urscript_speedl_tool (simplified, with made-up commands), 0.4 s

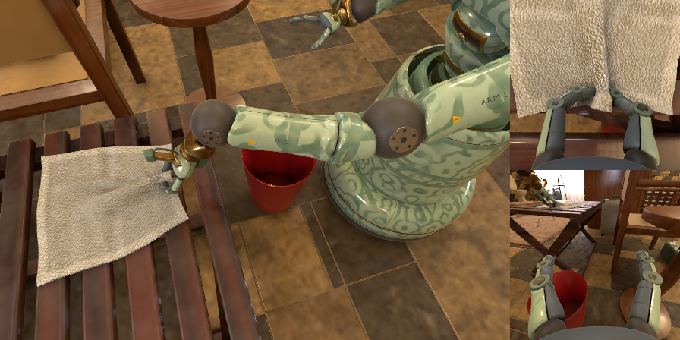R 121 462 635, -88 7 -48, -48 -9 87, 83, tips 0 -50 96, 0 49 97. L -157 469 231, -59 79 -16, -26 0 96, 2, tips 0 10 92, 0 -3 90. Camera 996, 1 88 48, 100 -1 0

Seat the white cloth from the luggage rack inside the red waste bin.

right: speedl(in_tool([0.000, 0.000, 0.000, 0.00, 0.00, 0.00]), a=5)
right: rq_move(0)
right: set_thumb([0.000, 0.000, 0.000])
right: set_index([0.000, 0.000, 0.000])
left: speedl(in_tool([0.002, -0.001, -0.004, 0.00, 0.00, 0.00]), a=5)
left: rq_move(255)
left: set_thumb([0.000, -0.006, -0.006])
left: set_index([0.000, 0.006, -0.013])
